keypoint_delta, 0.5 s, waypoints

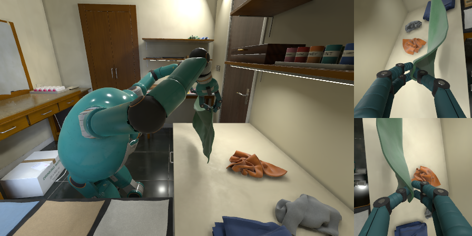R 162 209 678, 36 87 33, 93 -37 -3, 0, tips 0 -11 147, 12 5 147, -12 5 148. L 153 212 1019, 48 65 -59, -87 44 -22, 0, tips 0 6 146, 12 -8 148, -12 -5 147. Base. Camera 1347, 0 36 93, 100 -1 0

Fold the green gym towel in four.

R488501495501502493501502493t500532479i500476487m500476486 L493497491497509509497509507t500484491i500514494m500512494 B500500500
